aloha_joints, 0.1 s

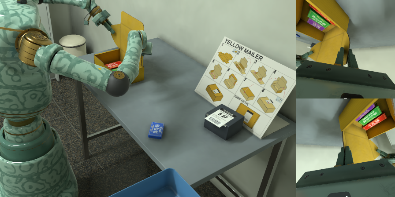R joints 78 45 -66 105 92 -61 18, 589 -96 174, 42 61 -67, -81 58 1, 2. L joints 89 66 -82 111 98 -49 13, 571 219 174, 50 -53 -68, 71 70 -2, 12. Torso joints 254. Base. Camera -44 -1344 864, 39 73 -56, 89 -46 3
[1.552, 1.148, -1.424, 1.946, 1.714, -0.852, 0.218, 0.11, 1.356, 0.779, -1.149, 1.833, 1.606, -1.073, 0.310, 0.02, 0.254, 0.000, 0.000, 0.000]

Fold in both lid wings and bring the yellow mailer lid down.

[1.539, 1.118, -1.428, 2.113, 1.282, -0.984, 0.896, 0.11, 1.372, 0.750, -1.203, 1.968, 1.307, -1.184, 0.827, 0.00, 0.255, 0.000, 0.000, 0.000]
